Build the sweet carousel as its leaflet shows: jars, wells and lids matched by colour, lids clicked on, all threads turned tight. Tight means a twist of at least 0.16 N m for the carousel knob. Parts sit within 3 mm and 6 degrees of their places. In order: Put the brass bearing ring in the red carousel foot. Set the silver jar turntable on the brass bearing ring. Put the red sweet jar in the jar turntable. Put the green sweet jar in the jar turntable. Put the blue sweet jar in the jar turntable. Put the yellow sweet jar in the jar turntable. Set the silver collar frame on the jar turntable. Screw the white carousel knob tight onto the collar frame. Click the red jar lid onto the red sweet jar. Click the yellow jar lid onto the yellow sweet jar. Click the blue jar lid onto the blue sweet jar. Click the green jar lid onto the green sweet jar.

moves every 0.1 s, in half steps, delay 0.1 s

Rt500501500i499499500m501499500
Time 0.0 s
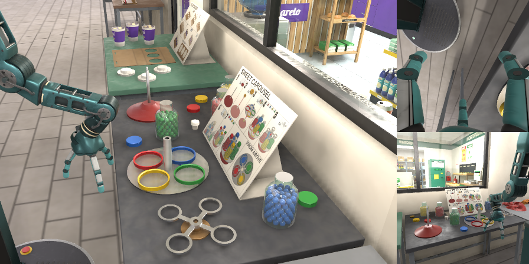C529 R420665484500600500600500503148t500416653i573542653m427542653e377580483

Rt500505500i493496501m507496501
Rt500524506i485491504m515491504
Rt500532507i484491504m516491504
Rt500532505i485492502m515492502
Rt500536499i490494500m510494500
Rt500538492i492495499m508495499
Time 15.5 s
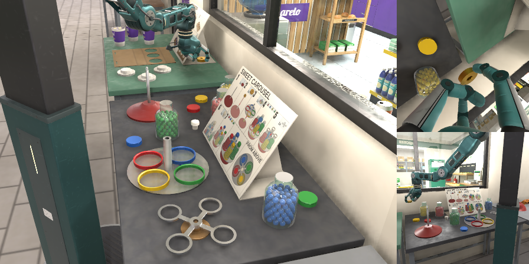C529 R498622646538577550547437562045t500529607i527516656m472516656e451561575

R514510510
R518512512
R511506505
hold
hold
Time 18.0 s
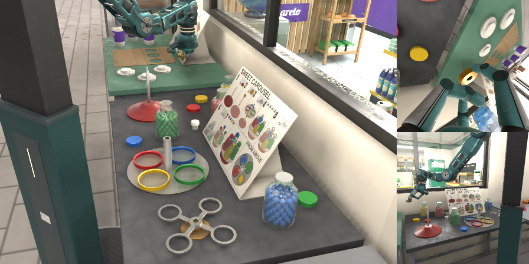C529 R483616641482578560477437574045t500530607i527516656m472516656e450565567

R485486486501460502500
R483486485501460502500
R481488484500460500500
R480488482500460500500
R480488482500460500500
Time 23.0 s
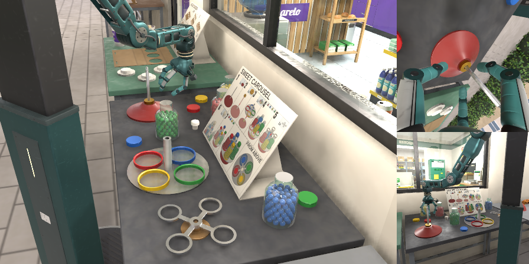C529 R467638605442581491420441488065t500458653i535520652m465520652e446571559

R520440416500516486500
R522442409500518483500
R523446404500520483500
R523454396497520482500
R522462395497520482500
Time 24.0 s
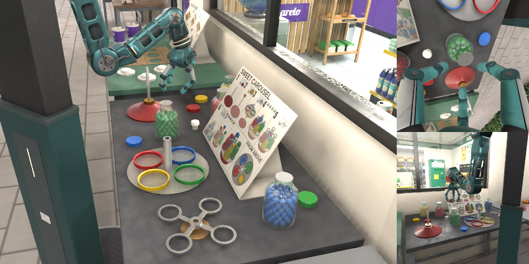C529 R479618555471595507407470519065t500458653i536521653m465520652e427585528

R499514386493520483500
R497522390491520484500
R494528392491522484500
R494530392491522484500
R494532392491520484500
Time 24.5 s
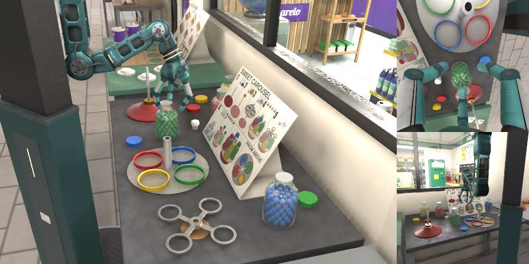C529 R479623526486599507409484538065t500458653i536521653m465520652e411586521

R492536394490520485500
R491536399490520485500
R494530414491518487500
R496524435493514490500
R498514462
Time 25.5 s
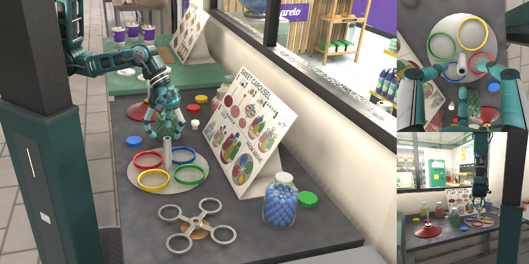C529 R478632498500600500417500556065t500458653i536521653m465520652e401584526

R504530502t500509500i492495500m507496501
R505556504t500512500i489494500m510494500
R504560502t500505499i494497499m506497499
R501550502t500516494i480489492m520489492
R500528500t500503500i498499500m503498500
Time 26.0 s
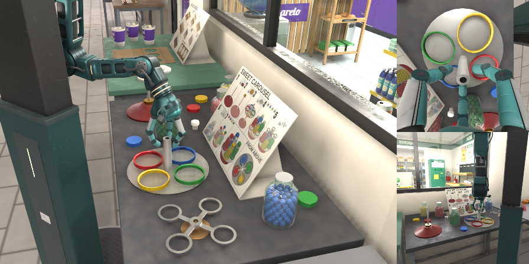C529 R479642499499600500417500555045t500469652i526515652m473515652e401584526

Rt500511497i487493495m513493495
Rt500495503i506504504m494504504
hold
Rt500498502i506503503m494503503
Rt500503501
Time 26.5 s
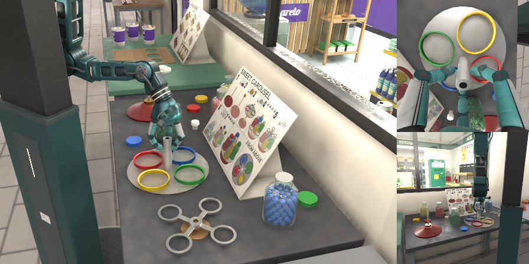C529 R479645499500600500417500556036t500473652i522513652m478513652e401584526

hold
Rt500505500
Rt500505500
Rt500505500
Rt500505500
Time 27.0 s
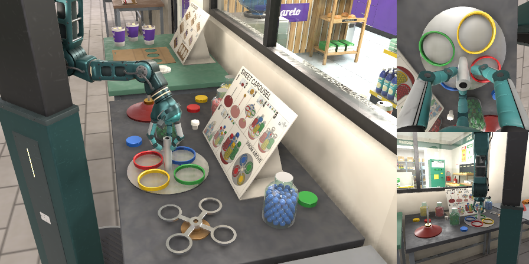C529 R479644499500600500417500556032t500480653i523513652m477513652e401584526

Rt500501500
Rt500509495i488493495m512493495
R498500501t500519489i475485486m525485486
Rt500529481i464479474m536479474
Rt500529481i467481474m533481474
R501490502t500528482
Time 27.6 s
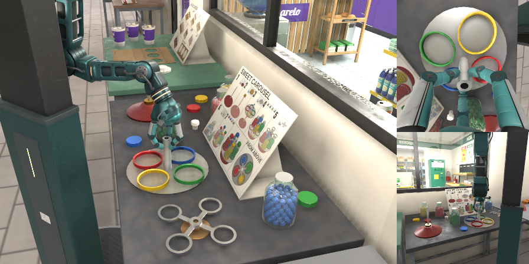C529 R479645499500600500417500556019t500485650i517510650m483510650e401584526

R506458505500498500500t500527482m532482475
R515422511500494500500
R523398518500490500500
R525388526500488500500
R528384534502486499500
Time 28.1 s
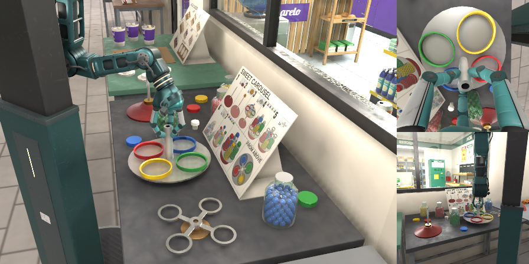C529 R481632501499600500415500552018t500486650i517510650m484509650e403585525

R529388538502484499500
R529394546500482500500
R527400557500480500500
R524414573501478502500
R520430588501474502500
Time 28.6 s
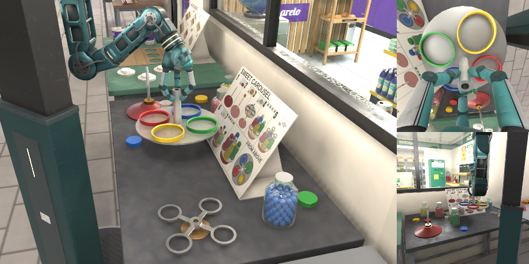C529 R488605512501600499408501539018t500486650i517510650m484509650e417586522

R513448603501470502500
R506460610503466501500
R499472615503464501500
R495482613502464499500
R491486613500464500500
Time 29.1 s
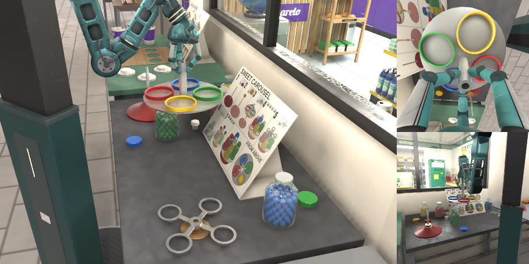C529 R490593538500600500401500513018t500487650i517510650m484509650e430584527

R485486615501464502500
R479482614503464501500
R472478611503464501500t500525484i467481474m532482475
R465474607503466501500
R456474606503466501500
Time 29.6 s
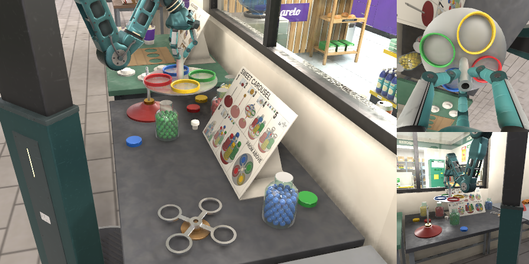C529 R485590567500600499402500482018t500486650i517510650m484509650e434582537

R445482599503468501500
R432488591500468500500
R422496583500470500500
R414500579501472502500
R410504574501472502500
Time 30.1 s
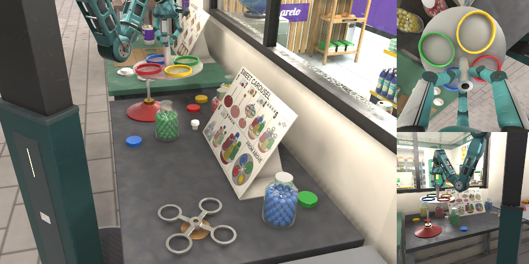C529 R470587591501600499411500454018t500486650i517510650m484509650e431580548

R413506567501474502500
R425506554503480501500
R442504540503486501500m533483475
R469500522501492502500m533483475
R490498507m533483475
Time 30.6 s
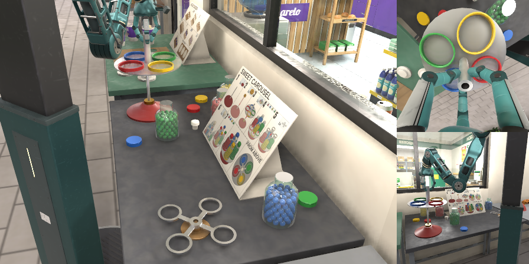C529 R450589607501600500422500438018t500486650i517510650m484509650e424580552

Rm533483475
Rm533483475
Rm533483475
Rm533483475
R500506500m533483475
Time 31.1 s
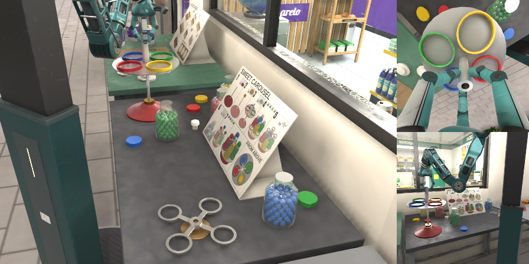C529 R448590608500600500423500437018t500486650i517510650m484509650e423580552

R503522501498500504500m533483475
R506534501i466481473m533483474
R504534499m533483475
R502532499500508500500m533483475
R499530498500520500500m533483475
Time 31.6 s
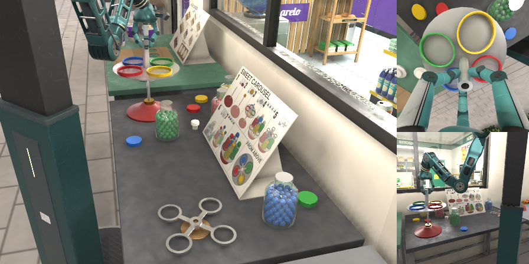C529 R449596608498600498423497437018t500486650i517510650m484509650e423581549

R499532498500530500500m533483475
R499532498502534499500i466481473m533483475
R501530497502536499500i466481473m533483475
R501528497500536500500i466481473m533483474
R501528497500536500500i466481473m533483474
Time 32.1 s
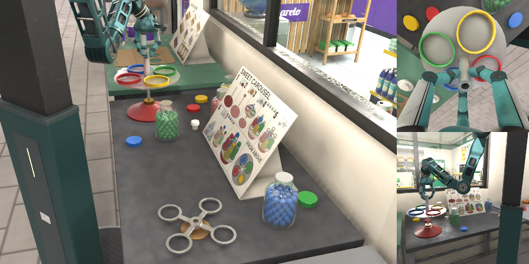C529 R449605608498600499409498458018t500486650i517510650m484509650e421582546

R499530498500536500500i466481473m533483475
R499530498500536500500i466481473m533483475
R499530498500536500500i466481473m533483475
R499530498500536500500i466481473m533483474
R501528497500536500500i466481473m533484474
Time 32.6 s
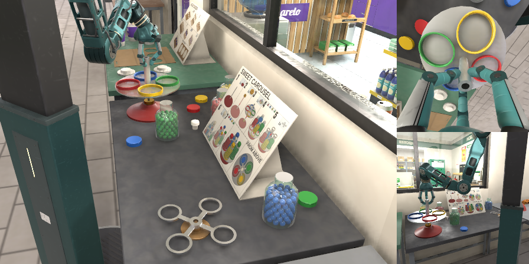C529 R449614607498600500401498489018t500486650i517510650m484509650e420582546

R501528497498536501500i466481473m533484474
R499530498498536501500i466481473m533484474
R499530498500536500500i466481473m533484474
R499528498500536500500m533484474
R501528497500536500500m533484474
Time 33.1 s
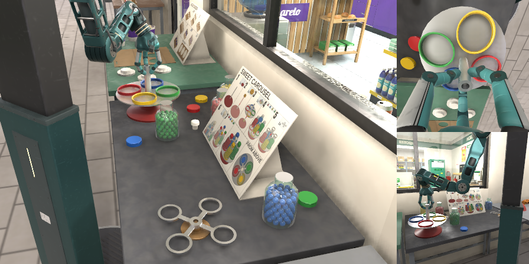C529 R449623607497600501402497521018t500486650i517510650m484509650e421582548

R501528497500534500500m533484474
R499522498500528500500m533484474
R500514500500520500500m533484474
R500506500500512500500m533484474
Rm533484474
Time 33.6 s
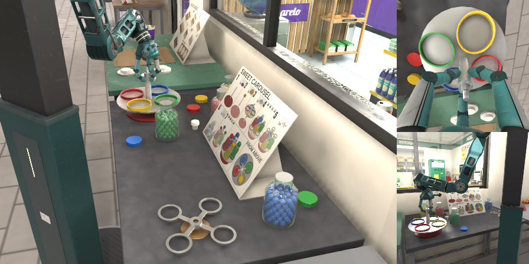C529 R449630607498600501412498547018t500486650i517510650m484509650e421581550

R499498498i466481473m533484475
Rm533484474
Rt501523485i467482474m532484476
R499502498t500512494i483490490m517492491
Rt500499500i499500500m501500500
Ri501500500m499500500
Rt500499500i501501500m499501500
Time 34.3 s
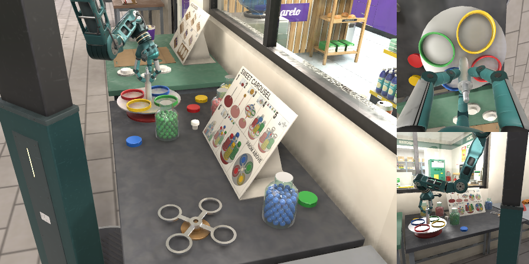C529 R449630607498600501413498549021t500485651i518510650m482510650e421580551

Rt500499500i501501500m499500500
Rt500497500i502501500m498501500
Rt500489501i507504501m493504501
Rt500488501m491505501
R500498500t500491501i505503501m494504501
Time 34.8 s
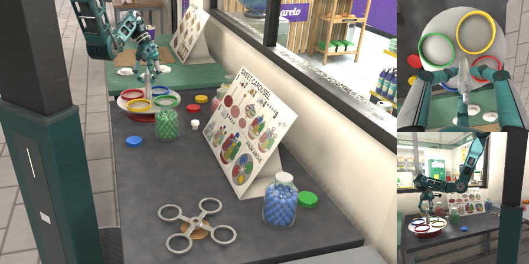C529 R449631607498600501413498549033t500477651i522513651m478513651e421581550

Ri501501501m498501501
R501500502500492500500i500500501m501499501
R501500502500480500500
R500500500500480500500
hold
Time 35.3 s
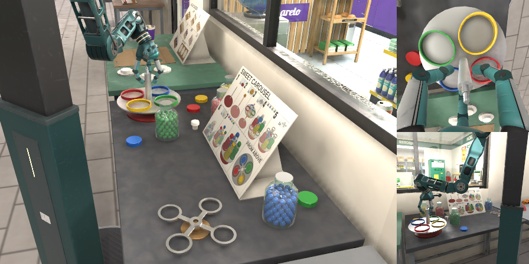C529 R449631607498600501409498541042t500471652i525515652m474515652e421581550

hold
hold
Rt500504500i496498500m504498500
hold
Rm504498500
Rt500504500i496498500m504497500
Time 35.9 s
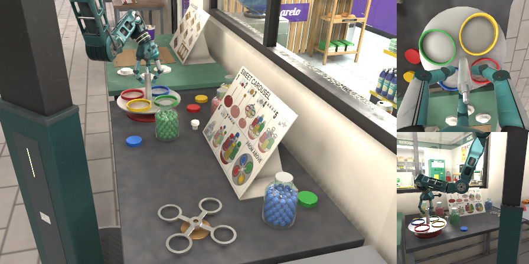C529 R449631607498600501408498539035t500475652i522513652m477513652e421581549

Ri496498500m504498500
Rt500504500i496498500m504497500
Rt500504500i496498500m504497500
Ri496498500m500500499
Rt500504500i501500500m500500499
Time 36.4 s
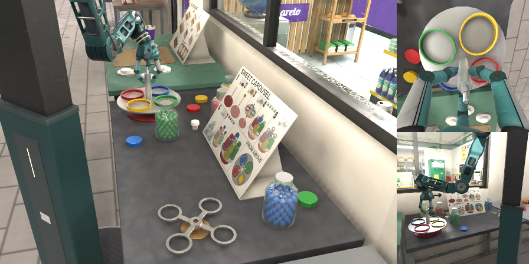C529 R449631607498600501408498539025t500480652i518511653m481511653e421581549

Rt500504501
hold
Rt500504500
Rt500502499i498499499m502499499
Rt500511494i485491493m514492493
Rt500515492i479488489m520488489
Rt500517491i479488488m522488488
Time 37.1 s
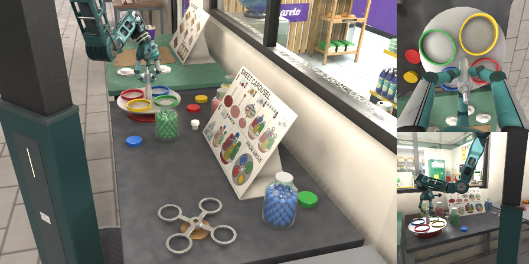C529 R449631607498600501408498539020t500486652i517510652m482511652e421581549

R500498500500508500500t500519489i476486485m525486485
R500498500500524500500t500522487i473484482m528484482
R500498500500526500500
Rm527484482
R500498500500504500500i472484481
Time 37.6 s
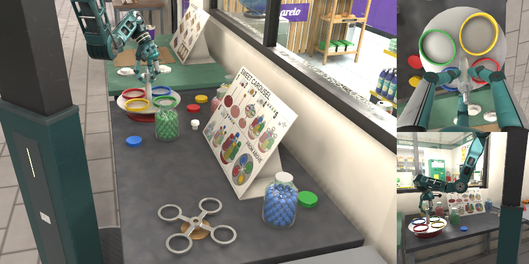C529 R449631607498600501414498551019t500487651i517510652m483510651e422580551

hold
Rt500520488i474485482m526485483
Rt500510495i486492493m513492493
R500498500500502500500t500499500i500500501m501500500
Ri501500500m499500500
R500498500500500500500t500499500i501501500m499501500
R500488500500490500500t500499499i501501499m499501499
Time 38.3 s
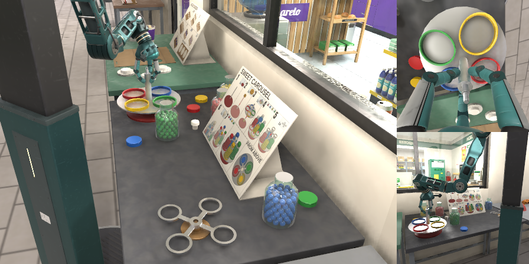C529 R449631607498600501415498552022t500484652i518511653m481511652e422580551

R500472500500480500500t500497499i502501499m498501499
R500458500500474500500t500487500i508505500m492505500
R499452498500470500500t500482501i513507500m487507501
R499450498500468500500t500480501i516509500m484509501
R500450500500468500500t500482500i515509500m484509500
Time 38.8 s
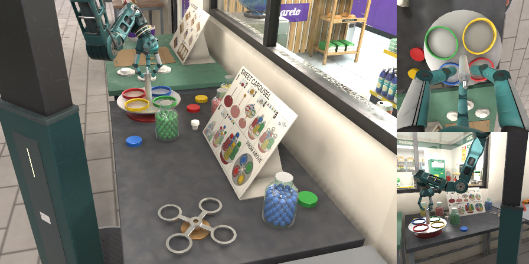C529 R449623607498600501407498537041t500473652i525515652m474515652e421581550

R513454498500474500500t500488500i509505500m490506500
R533460492500480500500m496502500
R562472484
R589484477500500500500
R604494472499506498500
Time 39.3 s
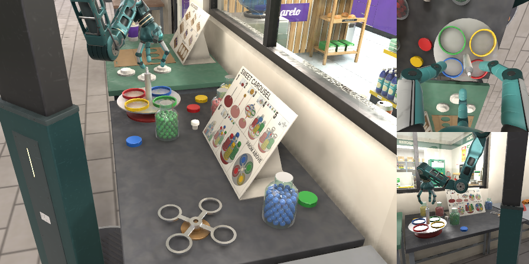C529 R456612605498600501401498517074t500455652i539522652m461523652e423581550

R608502469499508498500
R606510470499508498500
R606516470501510497500
R606522470501510497500
R603524470501512497500
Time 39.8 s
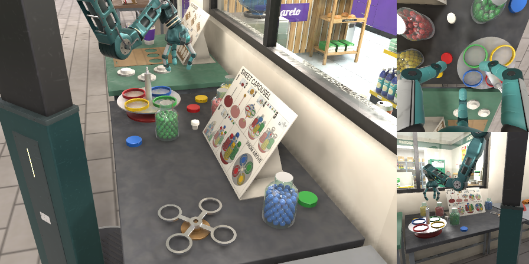C529 R483613598498600500403498523073t500455652i539522652m461523652e434579550

R604526472501512497500
R603528473501514497500
R603532473499514496500
R601536474499514496500
R591532476501512497500
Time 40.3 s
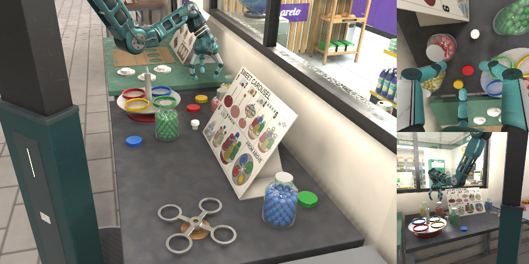C529 R510620591499600500406499534073t500455652i539522652m461523652e447574552

R574526480501510497500
R548518489
R521508495
hold
R497500499500502500500
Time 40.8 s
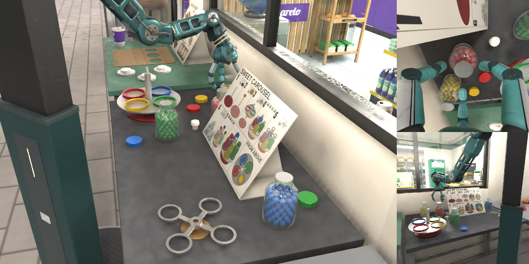C529 R527626587500600500408500540073t500455652i539523652m461523652e458567554

hold
R500500500500500500500
hold
R498514501t500505500i496498500m504498500
R498536504
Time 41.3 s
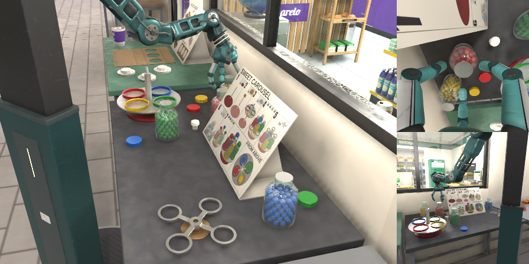C529 R526626587500600500409500540073t500455652i539523652m461523652e458567554

R497548502t500505500i496498500m504498500
R499542503t500501500i499500500m501500500
R500528500t500510498i488493497m512493497
R500512500t500502500i498499500m502499500
Rt500509498i489494497m511494497
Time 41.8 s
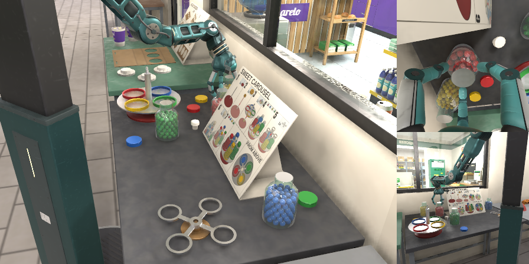C529 R526635587500600500409500540061t500461652i534520652m466520652e458566555

Rt500497501i504502502m496502502
Rt500499501i502501501m498501501
Rt500502501i503502502m501499502
hold
Rt500505500
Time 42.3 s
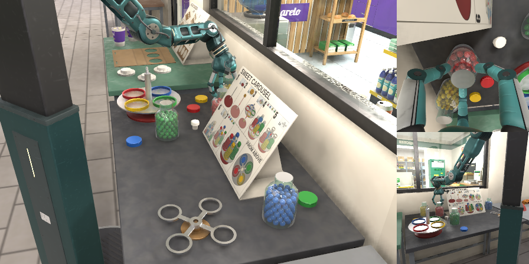C529 R526636587500600500409500540055t500465652i531518652m469518652e458567555

Rt500504500m505497500
Rt500504500m505497500
Rt500499500m502499500
R500500500t500513495i482490494m517490492
Rt500526488i468481483m531482481
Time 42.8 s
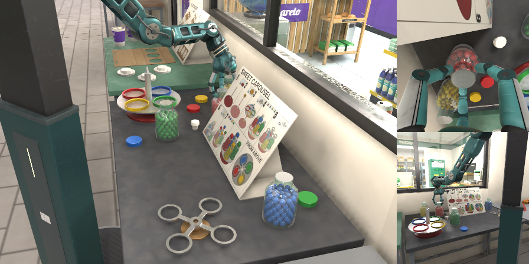C529 R526636587500600500409500540048t500469653i531518653m474515653e458567555

Rt500534482i461478474m539477471
Ri464479476
R492480506500498500500t500532483
R478450518500494500500
R459426533500490500500
R441416545500486500500
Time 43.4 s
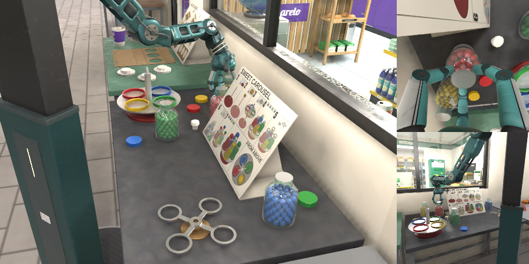C529 R524632589500600500408500539041t500472651i526515651m476514652e456568555

R429418552500482500500
R427422556500482500500
R422432556500480500500
R421440557501480502500
R414450559499480503500
